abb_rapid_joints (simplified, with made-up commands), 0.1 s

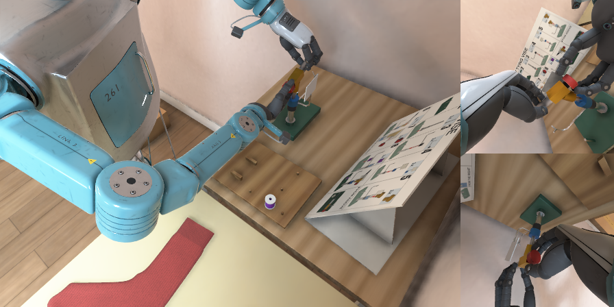R joints 90 18 -107 92 19 3 -101, 517 147 959, 36 89 29, -21 38 -90, 33, tips 16 23 125, 24 71 126, 6 71 126. L joints 122 56 -117 126 41 -57 58, 544 220 991, 33 21 -92, -87 44 -21, 12, tips 16 -32 124, 24 -59 126, 6 -59 126. Torso joints 260. Base. Camera 607 -470 1507, -24 56 -79, 95 31 -7
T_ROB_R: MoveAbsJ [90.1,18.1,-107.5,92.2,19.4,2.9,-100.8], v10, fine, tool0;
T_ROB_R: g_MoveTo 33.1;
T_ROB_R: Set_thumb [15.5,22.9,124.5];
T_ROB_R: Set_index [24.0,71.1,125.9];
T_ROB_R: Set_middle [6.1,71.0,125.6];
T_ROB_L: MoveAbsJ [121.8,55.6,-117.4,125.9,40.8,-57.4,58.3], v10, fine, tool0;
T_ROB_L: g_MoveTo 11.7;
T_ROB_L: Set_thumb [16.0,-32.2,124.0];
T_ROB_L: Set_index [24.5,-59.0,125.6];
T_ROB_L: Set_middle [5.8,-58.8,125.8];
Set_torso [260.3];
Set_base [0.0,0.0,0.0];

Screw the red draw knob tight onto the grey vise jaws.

T_ROB_R: MoveAbsJ [90.1,18.1,-107.6,92.0,19.5,3.2,-100.6], v10, fine, tool0;
T_ROB_R: g_MoveTo 33.0;
T_ROB_R: Set_thumb [15.0,22.7,124.5];
T_ROB_R: Set_index [23.9,70.9,125.9];
T_ROB_R: Set_middle [6.0,71.1,125.6];
T_ROB_L: MoveAbsJ [121.7,55.6,-117.4,125.8,40.7,-57.3,58.4], v20, fine, tool0;
T_ROB_L: g_MoveTo 0.0;
T_ROB_L: Set_thumb [19.6,-50.1,118.1];
T_ROB_L: Set_index [22.5,-49.5,122.3];
T_ROB_L: Set_middle [5.5,-51.6,123.1];
Set_base [0.1,0.0,0.0];
